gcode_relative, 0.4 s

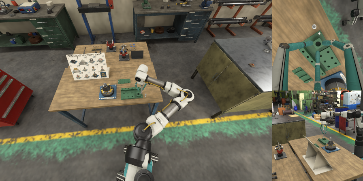R 143 -659 106, 1 0 -100, 68 73 1, 32, tips 0 -23 199, 19 11 200, -19 11 199. Base. Head -76 56. Camera 45 -81 986, 14 -54 -83, -97 -24 0

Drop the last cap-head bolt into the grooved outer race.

G91 G1 X-36.6 Y1.3 Z-17.1 A-0.2 B0.2 C-3.3 S31.5
